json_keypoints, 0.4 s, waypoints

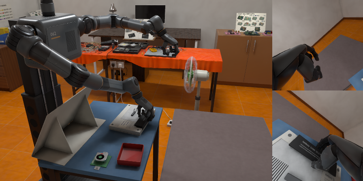R 498 186 821, -16 -2 -99, 98 9 -16, 44, tips 16 17 123, 26 77 125, 6 77 124, -13 40 60. L 553 442 1130, 1 1 -100, -99 -14 -1, 7, tips 17 -30 107, 25 -63 109, 6 -44 75, -13 -40 67. Base. Camera 1025 -910 1558, -42 80 -42, 89 46 -2
{"right": {"points": [517.2, 188.4, 939.0, 466.8, 183.2, 825.6, 529.7, 189.2, 815.4], "thumb": [16.0, 16.8, 123.4], "index": [26.3, 77.1, 124.6], "middle": [5.6, 77.2, 124.5], "ring": [-13.2, 40.1, 60.3]}, "left": {"points": [552.5, 441.8, 1249.5, 540.0, 440.5, 1129.4, 566.9, 444.4, 1129.7], "thumb": [17.3, -29.7, 107.3], "index": [25.4, -63.1, 108.6], "middle": [5.6, -43.8, 75.1], "ring": [-13.1, -40.2, 66.8]}, "base": [0.0, 0.0, 0.000]}

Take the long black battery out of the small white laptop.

{"right": {"points": [516.9, 189.2, 965.3, 474.8, 183.9, 850.5, 522.2, 188.8, 843.0], "thumb": [20.2, 54.5, 111.4], "index": [24.3, 57.8, 120.4], "middle": [5.6, 57.9, 118.2], "ring": [-13.2, 40.1, 59.1]}, "left": {"points": [551.6, 440.1, 1250.8, 538.8, 438.9, 1130.6, 566.7, 442.8, 1130.9], "thumb": [17.3, -29.5, 107.6], "index": [25.7, -63.2, 108.6], "middle": [5.6, -44.0, 75.3], "ring": [-13.0, -40.2, 67.1]}, "base": [-0.1, 0.0, 0.000]}
